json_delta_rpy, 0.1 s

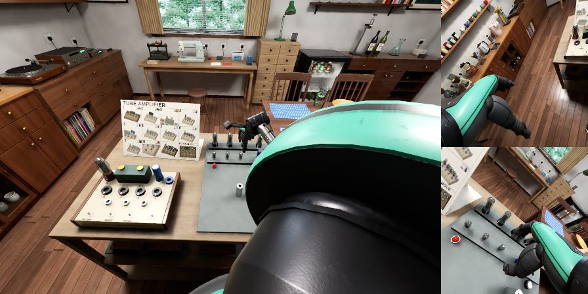R 356 -593 157, 1 -1 -100, 67 -75 1, 58, tips 15 10 124, 24 83 125, 7 83 125, -10 40 66, -21 39 60. L 311 414 494, 0 0 -100, -100 0 0, 96, tips 15 12 123, 21 -106 124, 4 -106 125, -13 -107 122, -28 -104 102. Base. Head -50 40. Camera 64 -65 660, 47 -58 -66, -77 -64 2

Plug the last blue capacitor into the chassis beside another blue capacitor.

{"right": {"position": {"x": -11.5, "y": -18.2, "z": -6.3}, "rotation": {"roll": 0.0, "pitch": 0.2, "yaw": -0.6}}}
